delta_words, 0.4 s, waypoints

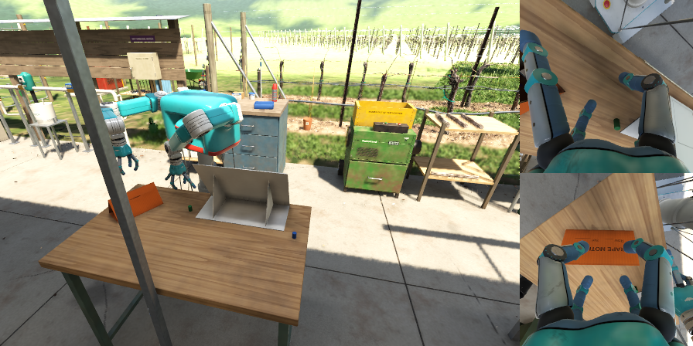R -645 567 1102, -1 100 1, 100 1 6, 66, tips 0 -40 123, 39 0 123, 0 40 123, -40 0 123. L -422 693 1160, 0 100 0, 45 0 89, 50, tips 0 32 123, 95 0 110, 0 -31 123, -96 0 109. Base. Camera 762, 0 48 88, 100 1 0

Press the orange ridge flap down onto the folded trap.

R right 9 down 22 near 20 tipnear 3 cw 1 tipright 3 close 15t500509500i489500499m500489499r511500499 L left 12 down 11 away 16 ccw 23 tipright 1t500500500i503500497m500501500r500500500 B500500500
